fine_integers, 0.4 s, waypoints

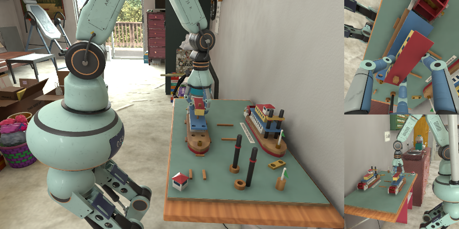R 341 117 116, 2 0 -100, 100 7 2, 50, tips 0 -23 148, 31 22 151, -31 22 151. Base. Camera 316 -703 451, -9 90 -42, 99 11 1
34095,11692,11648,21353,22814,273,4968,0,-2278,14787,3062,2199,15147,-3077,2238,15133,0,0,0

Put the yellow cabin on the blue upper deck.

33682,11605,10944,21187,22653,778,3525,0,-987,14279,2624,1423,15024,-2668,1470,15025,1,0,0
